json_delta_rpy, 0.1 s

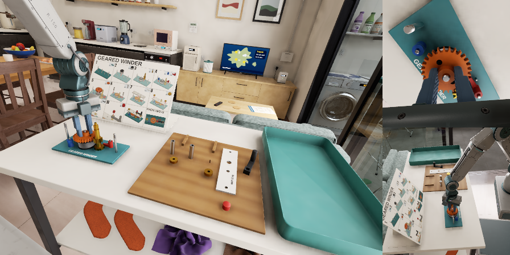R 467 210 68, 0 0 -100, 97 -25 0, 22. Camera 100 -329 406, 82 33 -46, 42 -90 10

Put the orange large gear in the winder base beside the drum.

{"arm": {"position": {"x": 0.0, "y": 0.1, "z": -1.1}, "grip": 0.12}}
